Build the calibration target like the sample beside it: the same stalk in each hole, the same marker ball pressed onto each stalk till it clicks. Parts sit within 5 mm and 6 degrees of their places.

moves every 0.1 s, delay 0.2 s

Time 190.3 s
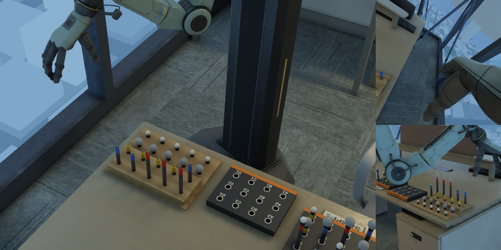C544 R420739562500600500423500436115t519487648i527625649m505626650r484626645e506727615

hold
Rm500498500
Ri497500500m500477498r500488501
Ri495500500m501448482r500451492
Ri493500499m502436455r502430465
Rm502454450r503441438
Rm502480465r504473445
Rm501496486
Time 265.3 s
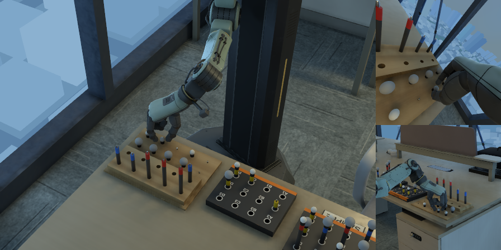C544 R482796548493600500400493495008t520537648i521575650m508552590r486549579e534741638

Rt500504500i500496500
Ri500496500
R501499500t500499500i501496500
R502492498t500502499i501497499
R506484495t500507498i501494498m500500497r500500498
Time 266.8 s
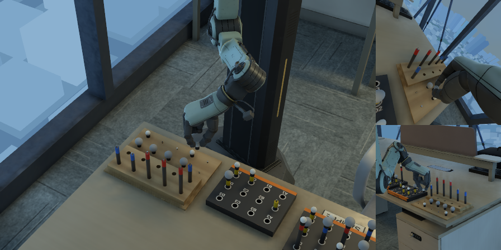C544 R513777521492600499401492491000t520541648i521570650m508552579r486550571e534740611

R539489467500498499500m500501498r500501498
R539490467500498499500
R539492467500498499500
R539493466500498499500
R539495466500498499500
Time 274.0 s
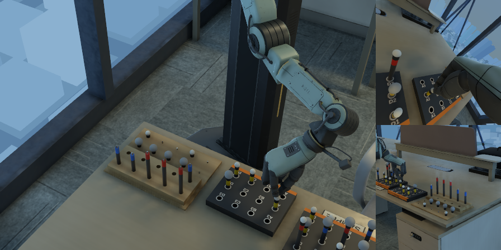C544 R562779479493600499402493483000t518549649i523562650m508552587r486549577e560717567

R481488508t501484500i497521502m500500504r500499503
R470492513t501484500i498517500
R460494516
R454494519t500496500
R452495521i499501500
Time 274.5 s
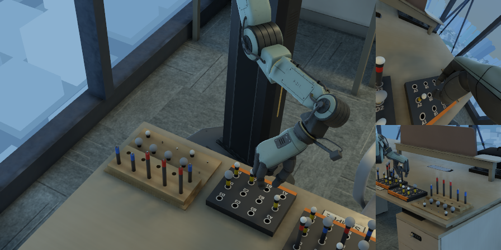C544 R552774483493600499402493483012t519534648i521579651m508552590r486548579e552725574

R452496520
R452497520
R452498520
R452500520
R454501519t500501500
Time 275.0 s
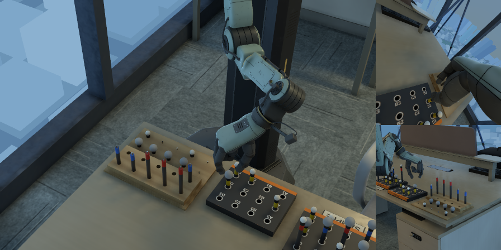C544 R525771494494600499402494483015t519532648i520580650m508552590r486548579e539734588

R461504517
R470507513
R482510508
R492511503
R498508501
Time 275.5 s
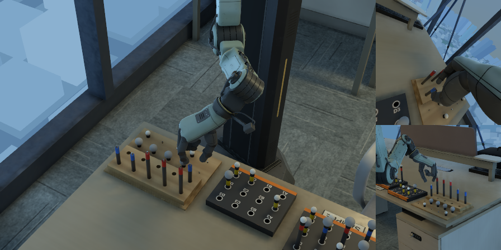C544 R504773503494600499402494483014t519533648i520580650m508552590r486548579e533737598

hold
hold
hold
hold
R500508500t500503500i500497500
R500516500t500504500i500495500
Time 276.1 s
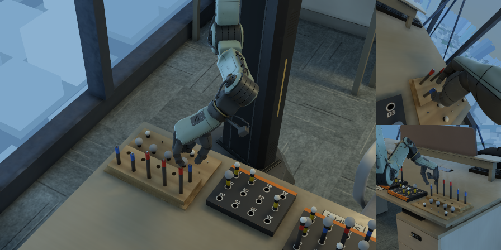C544 R503776504493600499402493483014t519533648i520580650m508552590r486548579e533737598

R500515500t500504500
R500509500t500504500i500495500
R500505500t500503500i501495500
Rt500503500i501495500
Rt500503500i501495500
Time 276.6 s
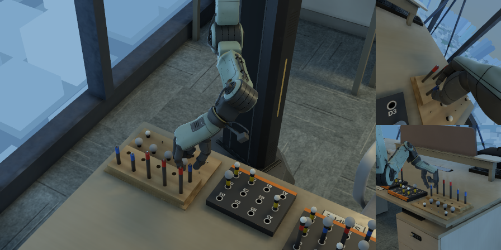C544 R503782504493600499402493483006t519538648i521574650m508552590r486548579e533738599

Rt500504500i500495500
Rt500504500i500495500
Rt500501500i500498499
R500498500t500504499i501494498m500500498r500500499
R500490500t501508497i502491496m500499496r500500496
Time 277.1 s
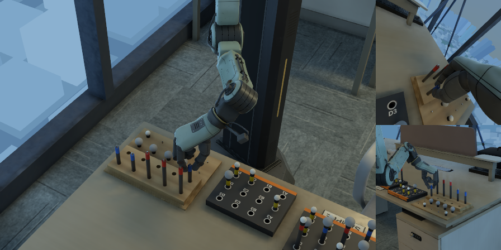C544 R503782504493600499402493483000t519541649i521569651m508552590r486548579e533738599

R501479500t501510497i502490497
R506468498500498500500t501511497i501489497m500500496r500500496
R513462496500496500500i501490497m500500496r500500497
R524462493501495500500m500500496r500500497
R534465489501494500500m500500496r500501497
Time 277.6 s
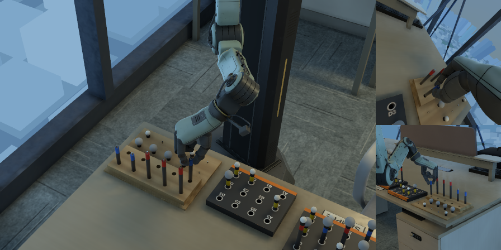C544 R504773503493600498402493482000t519542648i522568650m508551585r487548575e533737598

R541471487500493500500
R545480486500494500500m500500496r500501497
R545493487501494499500
R542506487500494499500m500501497r500501497
R534521489500495500500
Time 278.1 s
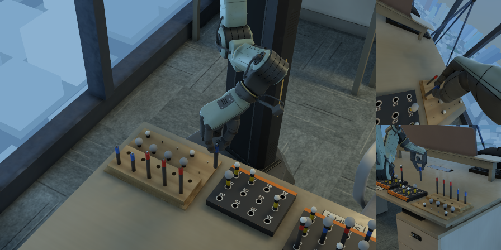C544 R526755497493600498405493470000t519542649i522567650m508552579r486549570e541733588

R525533492500495500500
R515537496500495499500t502510497m500501499r500502499
R508535499500495499500
R502527500499497499500
R500518500499498499500
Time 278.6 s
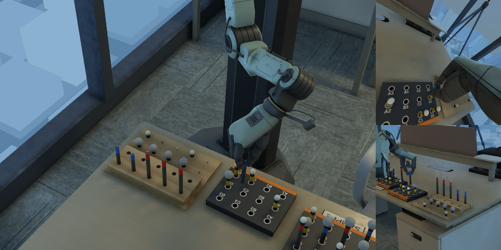C544 R541770492493600498409493460000t519542649i522567650m508553576r486551568e544734589

R500509500
hold
hold
hold
hold
R499503500
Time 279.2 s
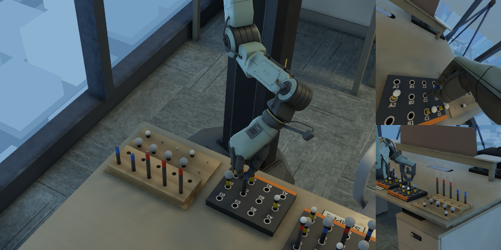C544 R541777492494600497410493458000t519542649i522567650m508554576r486552567e544734591

R499507499
R500509499
R500509500
R500509501
R500508500
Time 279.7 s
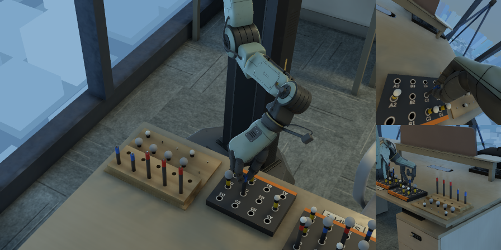C544 R541780492494600497410493458000t519542649i522567650m508554576r486552567e543734591

hold
hold
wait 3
Rt501505499i501495499
R500499500t500501500i500499500
Rt500499500i500501500
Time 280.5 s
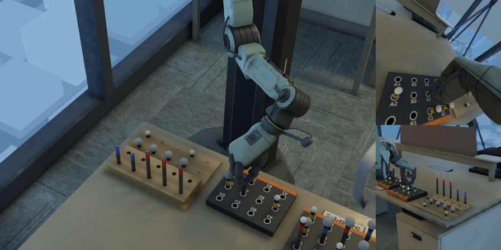C544 R541783492494600497410493458000t519542649i522568651m508554576r486552567e543734591

hold
Rt500499500
Rt500499500i500501500
Rt500495499i499505499m500500501r500500501
R500495501t501492499i499510499m500501504r500498505
R500486501t501493500m500499505r500499506
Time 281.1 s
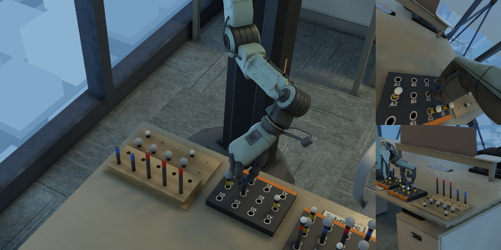C544 R541782492494600497410493458003t519539649i522569651m508554576r486552567e543734591

R498478501t500497500m500499509r500499506
R494471501m500500505r500499506
R484470504t500501500m500502504r500498505
R471474508m500500503r500498504
R461479511m500500503
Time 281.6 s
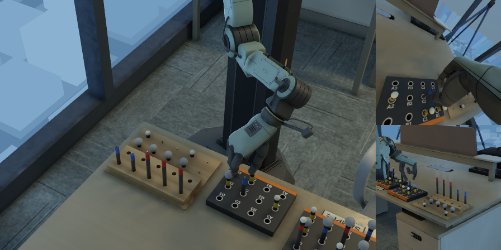C544 R539771492494600497410493458015t519532648i521579650m508553585r487550576e542734591

R455483513r500500502
R452487514m500500502r500500501
R452490513
R452493513m500499501
R451495514
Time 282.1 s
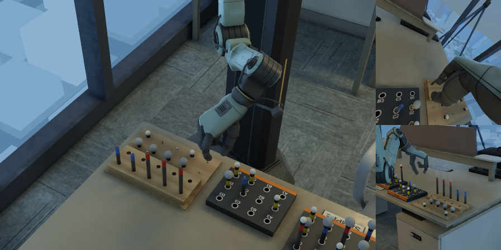C544 R516761499494600497410494458014t519533648i521579650m508553589r487548580e534737598

R451497514
R451499514
R451503514
R451505514
R452510513
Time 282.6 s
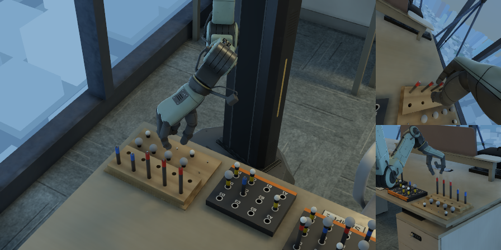C544 R488759507495600497410494458014t519533648i521579650m508553589r487548580e528739604

R455517513
R462522511
R473526508
R484526504
R494521502
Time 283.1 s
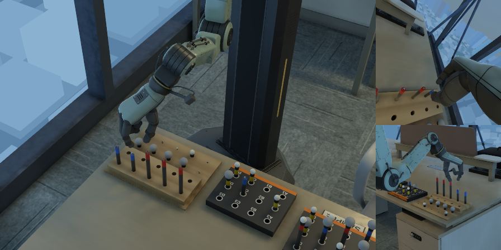C544 R465767514495600498410494458014t520533648i521579650m508553589r487548580e524739608

R500513500
R501506500
hold
hold
hold
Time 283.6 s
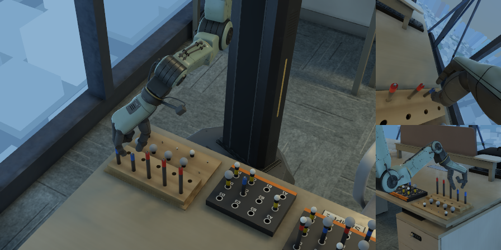C544 R461776515494600497410493458014t520533648i521579650m508553589r487548580e524740610

hold
R500507500t500502500i500499500
R500515500t500504500i500497500
R500515500
R500510499t500504500i500497500
R500505500t500503500i500497500
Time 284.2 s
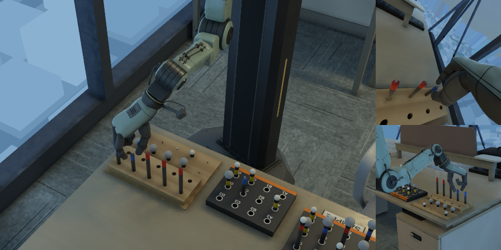C544 R461781515494600497410493458010t520536648i521577650m508553589r487548580e525740611

Rt500503500i500496500
Rt499503500
Rt500503500i501496500
Rt500503500i501496500
Rt500503500
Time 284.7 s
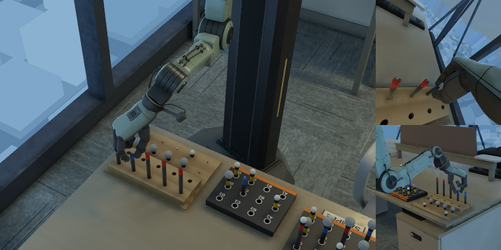C544 R461782515494600497410493458003t519540648i521573650m508553589r487548580e525740611

R500498500t500499500i499500500
R500490500t500503499i500497499r500500499
R500480500t501507498i501493498m500500497r500500497
R500468500t501510497i501491497m500500496r500500496
R500458500
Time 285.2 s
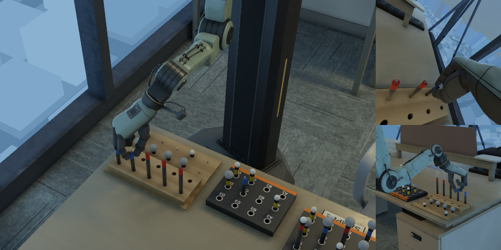C544 R461777515494600497410493458000t519542648i522570650m508553588r487548579e524740611

R500453500m500500496r500500497
R501451499m500500496r500500497
R506453496m500500496r500500497
R514459493m500500496r500501497
R526469488m500500496r500501497
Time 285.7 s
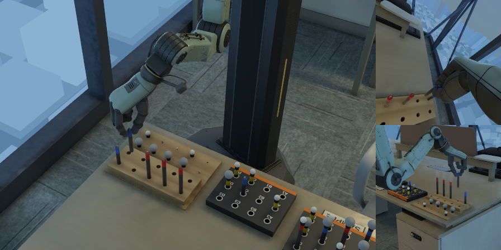C544 R462754514493600497410493458000t519543648i522569650m508553582r487548574e522739605

R535478483
R542488480m500501497r500501497
R545496478
R546503478
R546507479m500500499r500502498
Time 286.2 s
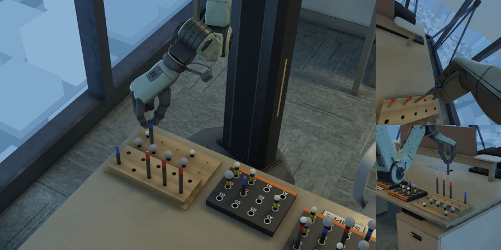C544 R482742505493600497410493458000t519543648i522569650m508554577r486550569e525735593

R545511479
R545513478
R544516479
R543517480
R542519480
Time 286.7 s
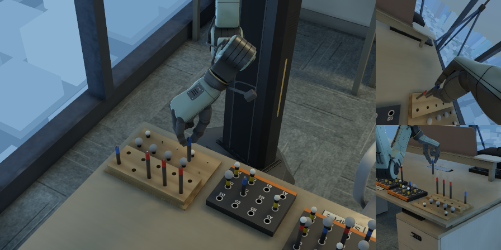C544 R507748492493600498410493458000t519543648i522569650m508554576r486552567e533733587

R542520480
R541522480
R540524481
R538526482
R536528484
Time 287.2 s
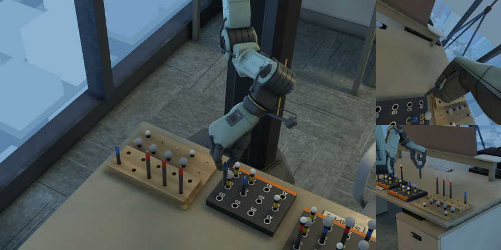C544 R531760481493600498410493458000t519543648i522569650m508554576r486552567e542729580

R529528487
R520525490
R511520495
R503515498
R500508500
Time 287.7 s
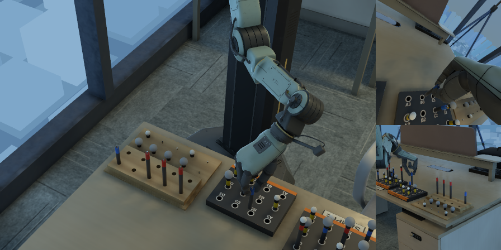C544 R545775474493600498410493458000t519543648i522569650m508554576r486552567e548725574

hold
hold
R500500500500501500500
hold
hold
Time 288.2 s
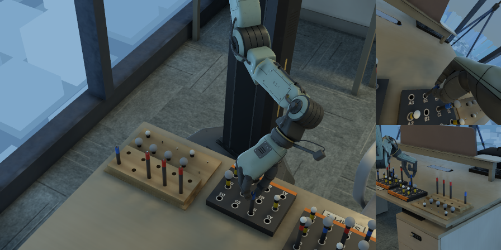C544 R545777474494600497409493458000t519543648i522569650m508554576r486552567e548725574

hold
R500500501
R500502501
R500504501
R500505501
R500508501499500500500
R500510501
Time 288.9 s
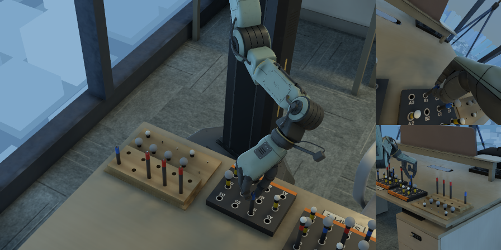C544 R545778475494600497409493459000t519543648i522569650m508554576r486552567e548726575

R500509501499500500500
R500507500
R500504500499499500500
hold
R500500501
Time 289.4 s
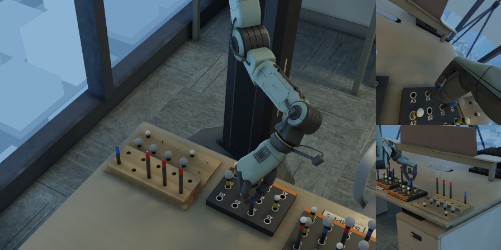C544 R545783475494600496409492459000t519543648i522569650m508554576r486552567e548726576

hold
hold
Rt502506498i501494498
R500499500t500502499i500498499
Rt500499500i500501500
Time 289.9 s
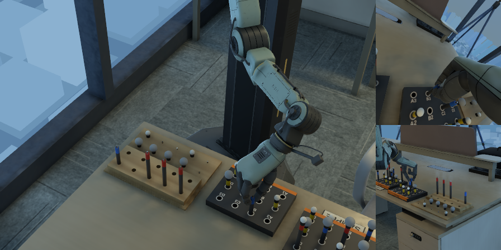C544 R545783475494600495410492458000t519543648i522569650m508554576r486552567e548727576

hold
Rt500499500i500501500
Ri500501500
Rt500497500i499503500
R500494500t500493500i499507500m500499503r500498504
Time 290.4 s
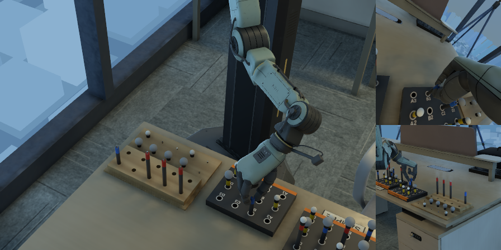C544 R545782475494600495410492458002t519541648i522571650m508554576r486552567e548727576

R499484501m500500505r500497507
R493475504i499505500m500497507r500497509
R482469509t501498500m499499508r500499507
R470469514m499501505r500499505
R461473518t500499501m500502504r500500503
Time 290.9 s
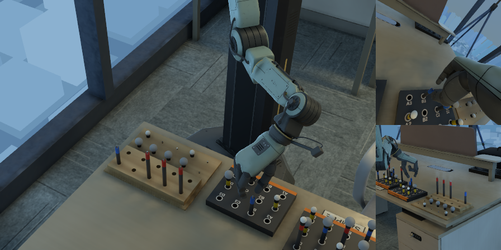C544 R543774476494600495410492458012t519534648i520579650m509552582r487549575e547727577

R456479521m500500503r500500502
R453484522501501501500m500500503
R452488523m500500502
R452490523m500500502
R452493523501500500500m500500501
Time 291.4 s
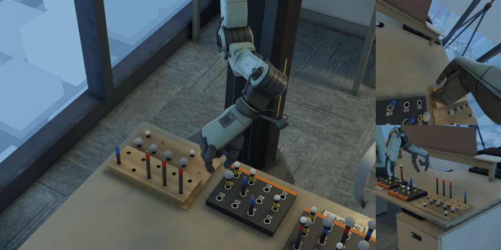C544 R517761489494600495409492458014t519533649i520579650m508552588r487549579e536734589

R452495523
R451497524
R451498524
R452500523
R452503523
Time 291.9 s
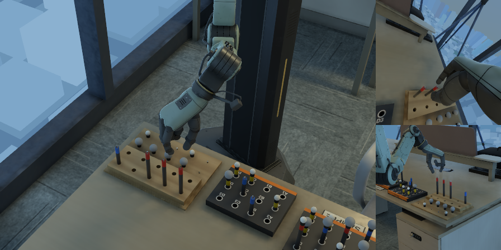C544 R493758501494600496409493458014t519533649i520579650m508552589r487549579e530737597

R452505523
R452508523
R453512523
R455517522
R462522519
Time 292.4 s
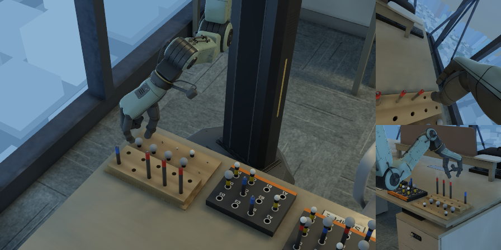C544 R463762515494600496409493458014t519533649i520579650m508552589r487549579e523739607

R472526514
R483526508501500501500
R493521503
R499513500
R501506500
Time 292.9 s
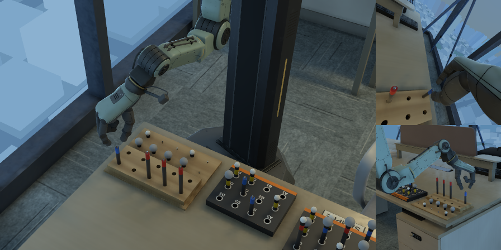C544 R449774522494600497410494458014t519533649i520579650m508552589r487549579e522740611

hold
hold
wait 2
R500507500t500504500i500498501
R500515500t500506500i500496501
R500514500t500506500i500495500
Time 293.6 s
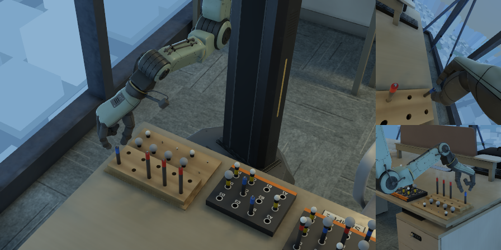C544 R450776522494600497409493458013t519533649i520579650m508552589r487549579e523740612

R500510500t500506500i501493500
R500505500t500505500i501493500
Rt500505500i501494500
Rt500505500i501493500
Rt501503499i501495499
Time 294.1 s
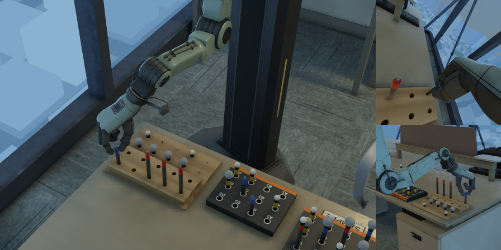C544 R450782522494600497409493458002t519542649i521572651m508552589r487549579e523740613

Rt501507497i501492497m500500497r500500498
Rt501511495i502489495m500500496r500500496
R500499500t501512496
R500489500m500500496r500500497
R502479500m500500496r500500497
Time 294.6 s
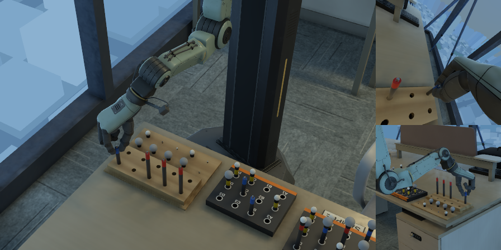C544 R450782522494600497409493458000t519543648i522568650m508552586r487549577e523740613

R509474498i501490497m500500496r500500497
R518472495t503511497m500500496r500501497
R530474491m500500496r500501497
R541477488
R548481487m500500497r500501497
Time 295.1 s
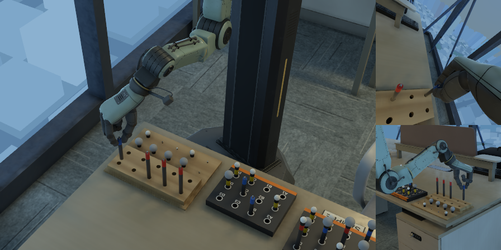C544 R454771521493600497409493458000t518543648i522569650m508553581r487549572e523740612

R550483486
R550486486m500501498r500501498
R551488485
R552489485
R552491486
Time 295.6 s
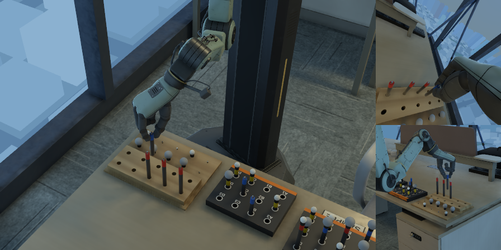C544 R479760514493600497409492458000t518543648i522569650m508553577r486551568e527740609

R552493486
R552493485
R552495485
R552497485
R553498485
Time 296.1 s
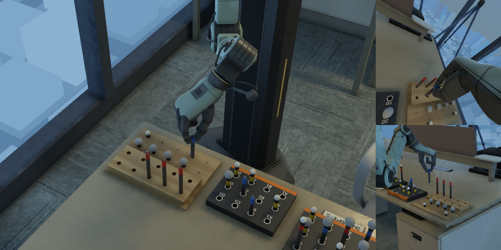C544 R511755505493600497409492458000t518543648i522569650m508554576r486551568e535738600

R553500486
R552502486t504511497r500501499
R551505486
R551508486
R550513486
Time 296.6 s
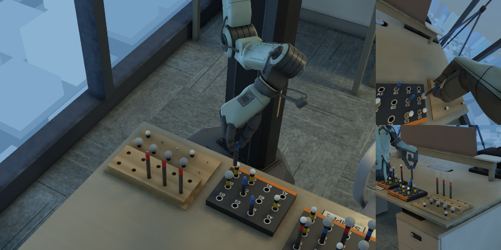C544 R540755497493600497409492458000t519543648i522569650m508554576r486551567e545733589

R546520487
R541526489
R530530492
R518531495
R508526498
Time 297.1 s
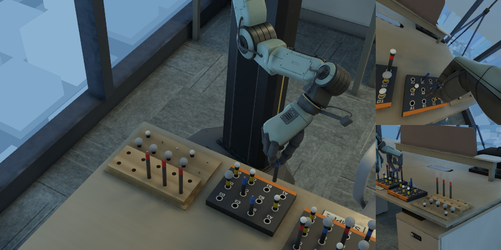C544 R566766490493600498409492458000t520543648i522569650m508554576r486552567e556728582

R501518500
R499509500
hold
hold
hold
